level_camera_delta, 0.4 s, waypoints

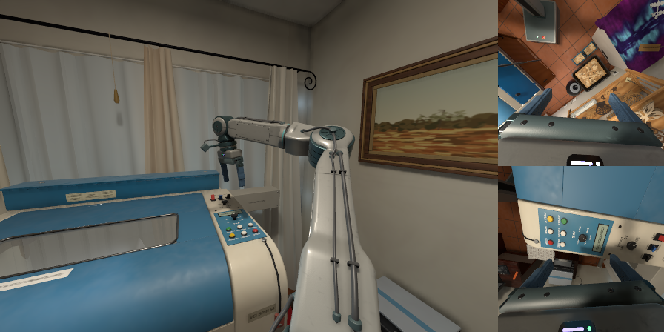R -58 160 641, 14 99 4, -58 5 82, 110. L -602 52 -506, 0 100 0, -40 0 -92, 110. Camera 325, 0 16 99, 100 0 0

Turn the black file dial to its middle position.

done
